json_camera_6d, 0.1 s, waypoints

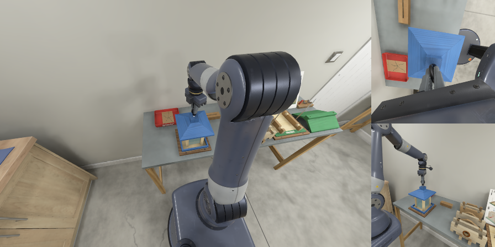R 48 -69 667, 0 64 77, 59 62 -52, 8. Base. Head -12 50. Camera 756, 0 -64 -77
{"arm": {"position": [0.048, -0.069, 0.667], "rotation": [0.808, -0.456, 0.373, 0.590, 0.620, -0.518], "gripper": 0.008}, "base": [0.000, 0.000, 0.000], "head": [-0.209, 0.873]}

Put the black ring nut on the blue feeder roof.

{"arm": {"position": [0.048, -0.065, 0.671], "rotation": [0.808, -0.456, 0.374, 0.590, 0.620, -0.518], "gripper": 0.000}, "base": [0.000, 0.000, -0.001], "head": [-0.222, 0.857]}
